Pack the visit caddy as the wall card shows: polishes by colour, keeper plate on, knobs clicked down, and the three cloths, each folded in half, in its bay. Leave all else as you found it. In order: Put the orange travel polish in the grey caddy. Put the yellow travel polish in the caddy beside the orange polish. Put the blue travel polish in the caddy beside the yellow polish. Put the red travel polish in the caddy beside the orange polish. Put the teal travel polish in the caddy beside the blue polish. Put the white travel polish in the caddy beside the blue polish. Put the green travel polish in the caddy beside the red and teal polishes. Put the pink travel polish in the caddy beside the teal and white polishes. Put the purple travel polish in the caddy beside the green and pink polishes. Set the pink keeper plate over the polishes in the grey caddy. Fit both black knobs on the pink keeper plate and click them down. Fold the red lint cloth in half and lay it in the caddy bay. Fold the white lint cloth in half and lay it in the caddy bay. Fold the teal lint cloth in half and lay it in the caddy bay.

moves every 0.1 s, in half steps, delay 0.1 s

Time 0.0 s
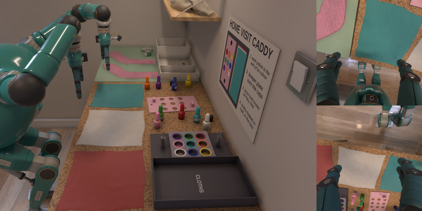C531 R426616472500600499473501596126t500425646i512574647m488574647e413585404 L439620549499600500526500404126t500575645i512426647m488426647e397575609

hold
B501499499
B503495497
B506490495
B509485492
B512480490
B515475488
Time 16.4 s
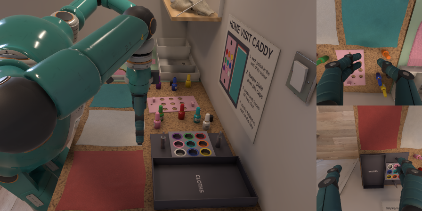C531 R492591380500600499493501600126t500425646i512574647m488574647e459545314 L487622534500600500494500600036t500527646i512474647m488474647e427547576

L512524560
L512530560
L511536551
L509544541
L506548528
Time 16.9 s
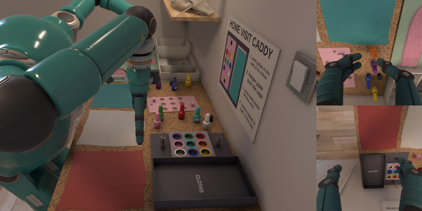C531 R492591380500600499493501600126t500425646i512574647m488574647e459545314 L490631550500600500494500600036t500527646i512474647m488474647e425548577

L504548516
L502540506
L501532502
L501522502500500500500
L500514500
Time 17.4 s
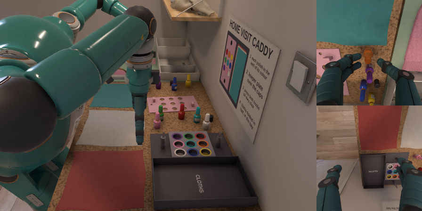C531 R492591380500600499493501600126t500425646i512574647m488574647e459545314 L491641552500600500494500600036t500527646i512474647m488474647e428551577

hold
hold
hold
L499500498t500495500i500505500m500505500
hold
L499500498t500495500i500505500m500505500
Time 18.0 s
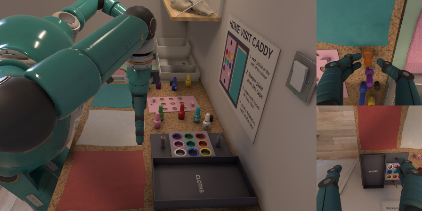C531 R492591380500600499493501600126t500425646i512574647m488574647e459545314 L491642552500600500494500600032t500525646i512476647m488476647e428551577

Lt500495500i500505500m500505500
Lt500495500i500505500m500505500
Lt500495500i500505500m500505500
Lt500495500i500505500m500505500
Lt500495500i500505500m500505500
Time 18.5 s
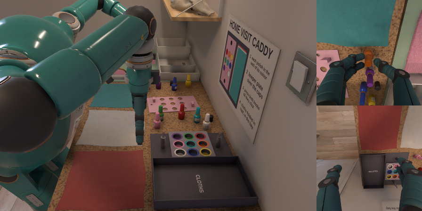C531 R492591380500600499493501600126t500425646i512574647m488574647e459545314 L490642551500600500494500600016t500517646i512484647m488484647e428551577

Lt500495500i500505500m500505500
Lt500495500i500505500m500505500
Lt500500499i500505500m500501500
Lt500496498i500503499m500503499
Lt500491496i500505497m500506497
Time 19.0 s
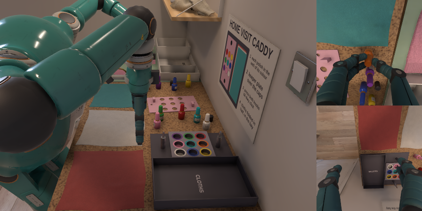C531 R492591380500600499493501600126t500425646i512574647m488574647e459545314 L490642551500600500494500600010t500515646i512488647m488487647e428551577

Lt500489496i500505497m500507497
Lt500491497m500505498
Lm500506498
Li500506498
L499494498
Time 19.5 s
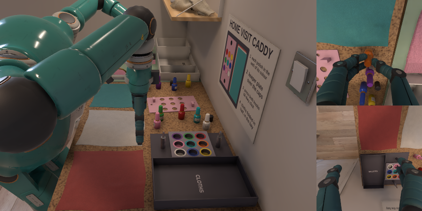C531 R492591380500600499493501600126t500425646i512574647m488574647e459545314 L490642551500600500494500600008t500512645i512488646m488487647e428551577

L499486498m500507498
L500472496t500491496m500507497
L501460491i500507497
L501446485m500508497
L503436480
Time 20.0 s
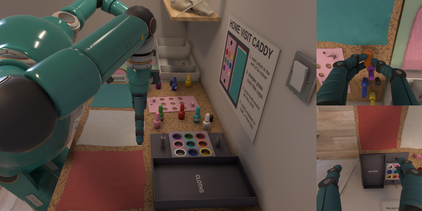C531 R492591380500600499493501600126t500425646i512574647m488574647e459545314 L491631549500600500494500600008t500512645i512488646m488487647e426549577

L505438468500502500500
L508446454500504500500t500491496
L512460437498508501500t500490496i500508497m500509497
L515472428498510501500e546498487
L518484418500512500500
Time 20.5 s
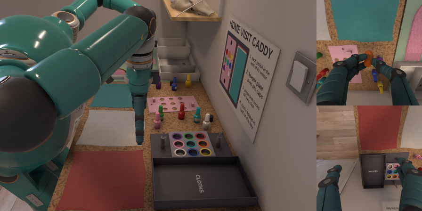C531 R492591380500600499493501600126t500425646i512574647m488574647e459545314 L494620534500600500500500600008t500512645i512488646m488487647e431548576

L519490411500514500500
L520496407498514501500
L523496410500514500500
L528494410500514500500
L530496411500512500500
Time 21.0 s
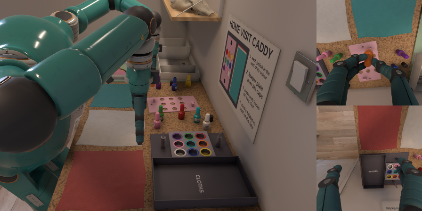C531 R492591380500600499493501600126t500425646i512574647m488574647e459545314 L499619512500600500512500599008t500512645i512488646m488487647e451551568

L535496414497514499500
L539498417497514499500
L541498418500514500500e571504439
L545498416500516500500
L548498419500516500500
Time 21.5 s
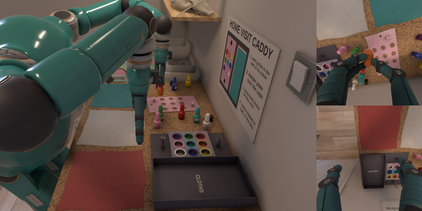C531 R492591380500600499493501600126t500425646i512574647m488574647e459545314 L511618487500600499527501596008t500512645i512488646m488488647e471553553

L547502422500514500500
L550500423499514498500
L550500423499514498500
L550500423499514498500
L550498423499516498500
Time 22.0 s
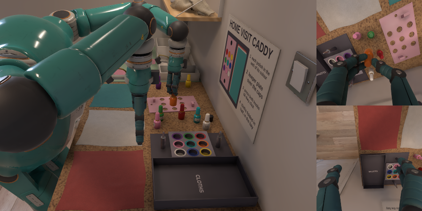C531 R492591380500600499493501600126t500425646i512574647m488574647e459545314 L524618466500600499539501592008t500512645i512488646m488488647e485556532

L551498420499516498500
L549500421500514500500
L549500421500514500500
L548500424499514498500
L546502429501514497500
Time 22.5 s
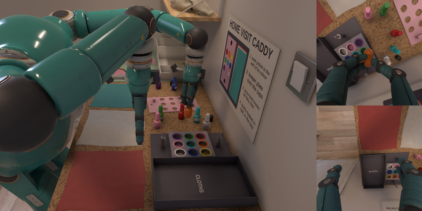C531 R492591380500600499493501600126t500425646i512574647m488574647e459545314 L536618447499600499550501586008t500512645i512488646m488488647e492558507

L542508437501512497500
L537520445499510498500
L531532458499506498500
L523544472
L516550481
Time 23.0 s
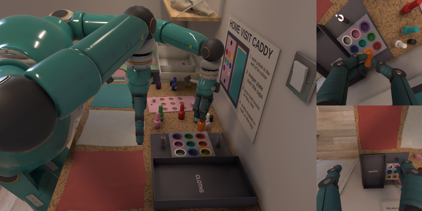C531 R492591380500600499493501600126t500425646i512574647m488574647e459545314 L545625434500600500557500582008t500512645i512488646m488488647e491563485

L511544489499500498500
L507538495
L504526499
L501514497
L501506497
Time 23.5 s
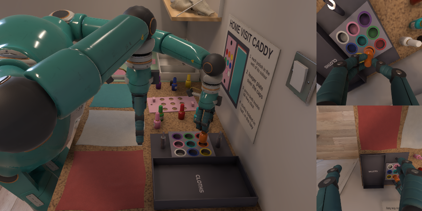C531 R492591380500600499493501600126t500425646i512574647m488574647e459545314 L547634432500600499557500582008t500512645i512488646m488488647e490568480

hold
hold
hold
L501500504498500501500
L503502507493500498500
L503504507493500498500
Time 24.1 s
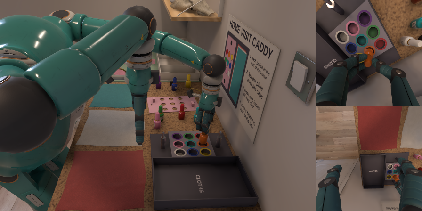C531 R492591380500600499493501600126t500425646i512574647m488574647e459545314 L548634433501600497557502582008t500512645i512488646m488488647e490569482

L500504506494500500500
L498504501
L500508500
L500510500
L500510500
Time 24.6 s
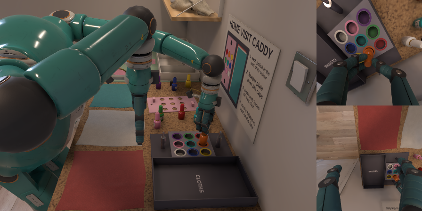C531 R492591380500600499493501600126t500425646i512574647m488574647e459545314 L547636433501600495557504582008t500512645i512488646m488488647e491570485

L500510500
L500510500
L500510500
L500510500
L500510500
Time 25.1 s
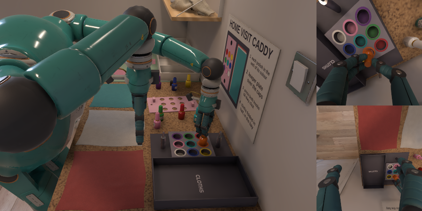C531 R492591380500600499493501600126t500425646i512574647m488574647e459545314 L547639433501600495557504582008t500512645i512488646m488488647e491571484

L500508500
L500508500
L500510500
L500508500m500510496
hold
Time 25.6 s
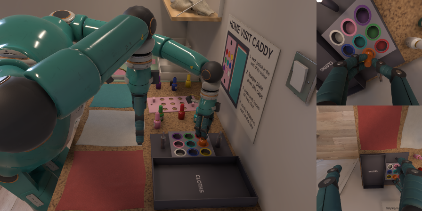C531 R492591380500600499493501600126t500425646i512574647m488574647e459545314 L547641433501600495557504582007t500512645i512488646m488488647e490573484

hold
Lt500495498i500504499m500505498
Lt500500501i500500501m500500501
Lt500502500i500498500m500498500
Lt500503500i500497500m500497500
Lt500504499i500496499m500496499
Lt500506500i500494500m500495500
hold
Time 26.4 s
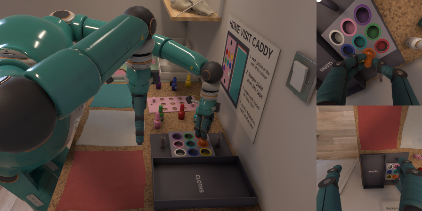C531 R492591380500600499493501600126t500425646i512574647m488574647e459545314 L547641433501600495557504582015t500516645i512484646m488484647e490573484

Li500497500
hold
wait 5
L500494500t500506500i500494500m500494500
L500486500
L501474502
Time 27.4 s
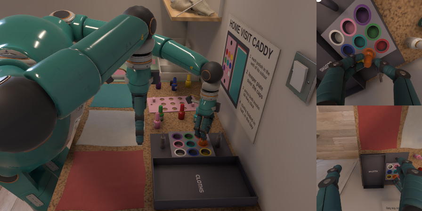C531 R492591380500600499493501600126t500425646i512574647m488574647e459545314 L547640433501600495557504582027t500523646i512478646m488479647e491572484

L499464503
L497462510
L496466519499496498500
L496478534499490498500
L495488547501486497500
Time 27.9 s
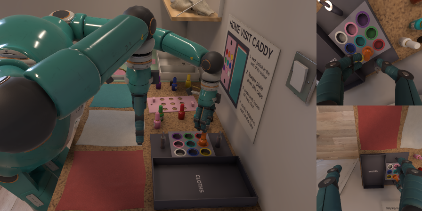C531 R492591380500600499493501600126t500425646i512574647m488574647e459545314 L547631437502600495554503584034t500526646i512475646m488475647e492567492

L490496564501480497500
L488498575501476497500
L490500585501474497500
L489500588499472496500
L488500590499472496500
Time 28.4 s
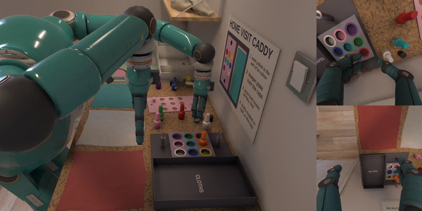C531 R492591380500600499493501600126t500425646i512574647m488574647e459545314 L545631455506600496537501593034t500526646i512475646m488475647e491564515

L487500589501472497500
L487502589501472497500
L489506590500472496500
L491510589500476496500
L493512588501480497500e468492562
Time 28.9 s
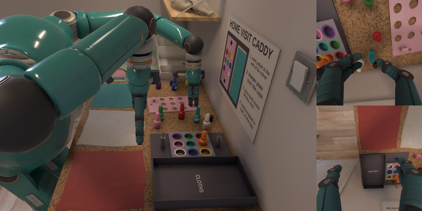C531 R492591380500600499493501600126t500425646i512574647m488574647e459545314 L541631479511599498512500599034t500526646i512475646m488475647e483563536

L494516584501484497500
L495516577501486497500
L496516568499488498500
L498516556499492498500
L500512545499494498500
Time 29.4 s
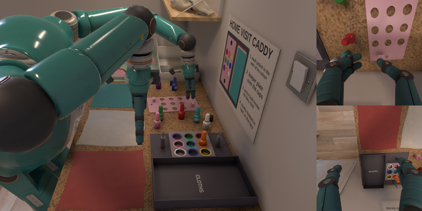C531 R492591380500600499493501600126t500425646i512574647m488574647e459545314 L540635500513599500498500600034t500526646i512475646m488475647e476563548

L498510535501494497500
L500506523
L499504513500498500500
L500502506
hold
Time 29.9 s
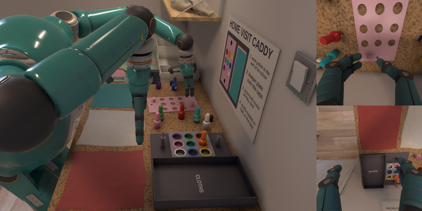C531 R492591380500600499493501600126t500425646i512574647m488574647e459545314 L540637507515599501495500600034t500526646i512475646m488475647e473564551

hold
hold
L498500507
L497502514
L497502527
L498502539
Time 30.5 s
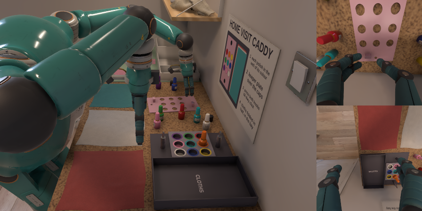C531 R492591380500600499493501600126t500425646i512574647m488574647e459545314 L539638510514599501494500600034t500526646i512475646m488475647e472564553

L497502555
L495504566
L495504575501498502500
L494504579
L494504579
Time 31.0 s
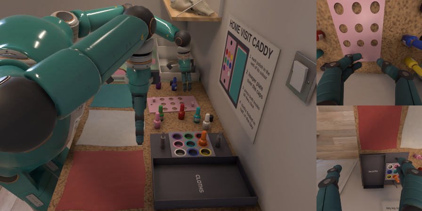C531 R492591380500600499493501600126t500425646i512574647m488574647e459545314 L538639528514599501494500600034t500526646i512475646m488475647e465564560

L494504579e473492523
L496502579
L496502579
L497500576
L498502572
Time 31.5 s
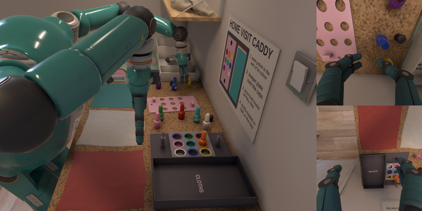C531 R492591380500600499493501600126t500425646i512574647m488574647e459545314 L537639549514599501494500600034t500526646i512475646m488475647e459563565

L501502559
L506504549
L518506536
L530508523
L536508510
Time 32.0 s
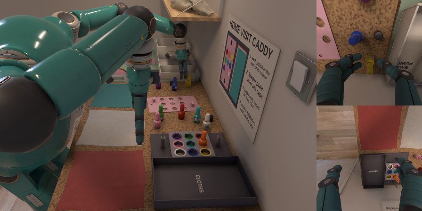C531 R492591380500600499493501600126t500425646i512574647m488574647e459545314 L540640561514599501494500600034t500526646i512475646m488475647e460565564

L534508504
L524506501
L515504501
hold
hold
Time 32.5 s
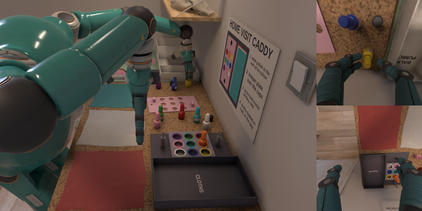C531 R492591380500600499493501600126t500425646i512574647m488574647e459545314 L546642562514599501494500600034t500526646i512475646m488475647e465568560

hold
L503498501t500495500i500504500m500506500
hold
L503498501t500495500i500504500
Lt500495500i500504500m500506500
Lt500495500i500504500m500506500
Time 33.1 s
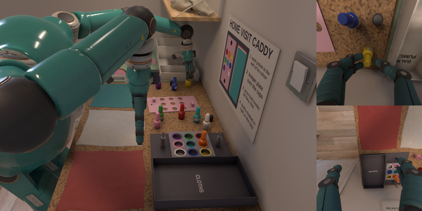C531 R492591380500600499493501600126t500425646i512574647m488574647e459545314 L547642562514599501494500600023t500520646i512479646m488481647e466568560

Lt500495500i500504500m500506500
Lt500495500i500504501m500506500
Lt500495500i500504501m500506500
Lt500495500i500505500m500506500
Lt500499500i500506500m500501500
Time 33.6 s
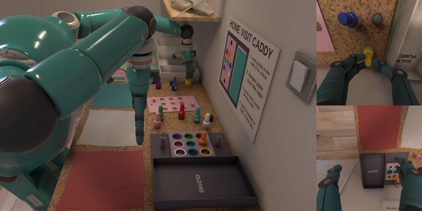C531 R492591380500600499493501600126t500425646i512574647m488574647e459545314 L547642562514599501494500600011t500514646i512484647m488488647e466568560

Li500506499
Lt500495498i500503499m500505498
Lt500491496i500504498m500508497
Lt500489496i500504498m500508497
Lt500491496i500506497
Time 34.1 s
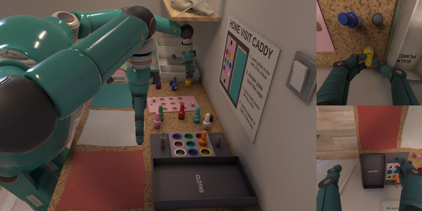C531 R492591380500600499493501600126t500425646i512574647m488574647e459545314 L547642562514599501494500600008t500513645i512486647m488490647e466568560

L499494498
L498488494t500492497
L494484485
L490486474
L487490460
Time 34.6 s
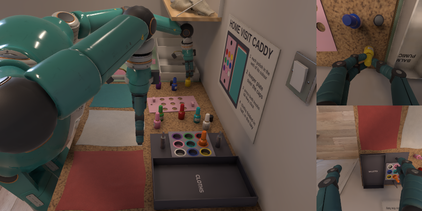C531 R492591380500600499493501600126t500425646i512574647m488574647e459545314 L546639560514599501494500600008t500513645i512486647m488490647e464566561

L483496444
L480500431
L478502421
L481500411e506488493
L484498408e516486485
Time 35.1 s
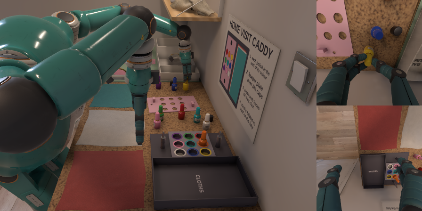C531 R492591380500600499493501600126t500425646i512574647m488574647e459545314 L541639542514599501494499600008t500513645i512486647m488490647e463563562

L488498406e521494481
L490500407
L493498410
L495494414
L494488423498502501500
